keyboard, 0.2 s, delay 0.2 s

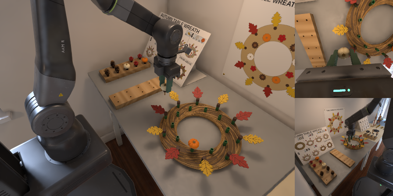R 59 461 572, -1 100 1, 51 1 -86, 35. Base. Camera 618, -2 67 74, 100 3 0

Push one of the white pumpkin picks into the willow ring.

> d16 f25 s15 x10
